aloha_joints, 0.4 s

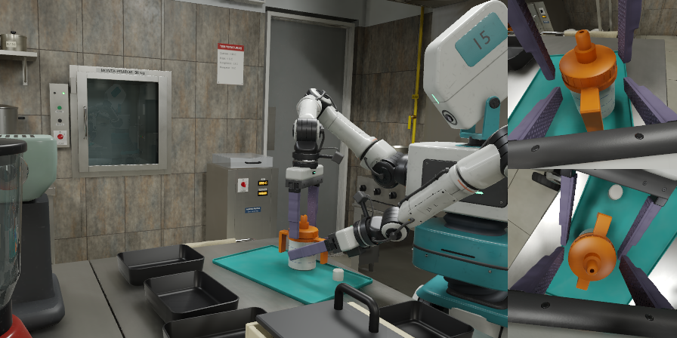R joints -17 128 23 120 -56 75 114, 362 -310 106, 0 0 -100, 97 25 0, 94. L joints 112 -10 -125 99 151 18 146, 361 -299 53, 12 -90 -43, -99 -13 0, 104. Torso joints 275. Base. Camera 1259 426 407, -69 -71 -13, -72 69 3
[1.949, -0.183, -2.181, 1.731, 2.633, 0.313, 2.549, 0.81, -0.291, 2.241, 0.405, 2.091, -0.983, 1.303, 1.995, 0.73, 0.275, 0.000, 0.000, 0.000]

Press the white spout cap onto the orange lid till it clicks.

[2.093, 0.064, -2.184, 2.016, 2.595, 0.315, 2.562, 0.81, -0.291, 2.241, 0.405, 2.092, -0.983, 1.303, 1.995, 0.73, 0.276, 0.000, 0.000, 0.000]
